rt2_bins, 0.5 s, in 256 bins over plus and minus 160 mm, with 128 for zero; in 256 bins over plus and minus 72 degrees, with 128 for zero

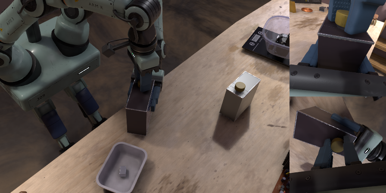R 429 25 128, 0 0 -100, -93 38 0, 26. L 440 8 59, 53 -84 -11, -85 -53 0, 60. Camera 836 -399 724, -46 49 -74, 72 69 1

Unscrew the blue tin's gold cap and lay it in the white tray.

0 128 128 128 128 128 233 255 128 128 128 128 128 128 119
